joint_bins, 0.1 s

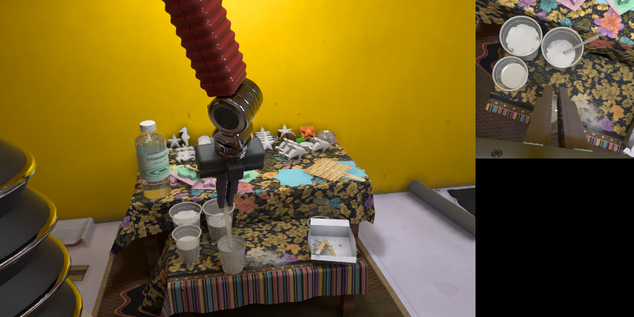R joints 21 94 65 -122 -28 50, 612 -113 339, 22 34 -92, 82 -58 -2, 8. Camera 38 -631 803, 70 58 -43, 62 -78 -4

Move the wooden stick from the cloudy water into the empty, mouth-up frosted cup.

128 133 122 126 127 130 0
